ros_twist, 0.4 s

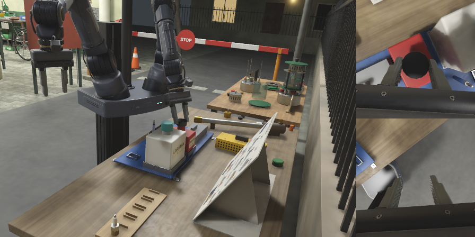R 351 -540 336, 0 0 -100, -17 -99 0, 48. L 447 -57 160, 40 -6 -92, -16 -99 0, 45. Base. Camera 1231 -898 592, -65 68 -35, 70 71 7

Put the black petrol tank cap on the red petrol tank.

right_twist: {linear: {x: 0.001, y: 0.000, z: 0.000}, angular: {x: 0.00, y: 0.00, z: 0.00}}
right_gripper: {position: 0.048}
left_twist: {linear: {x: -0.005, y: 0.002, z: 0.009}, angular: {x: -0.02, y: -0.14, z: 0.00}}
left_gripper: {position: 0.036}
cmd_vel: {linear: {x: 0.000, y: 0.000}, angular: {z: 0.000}}
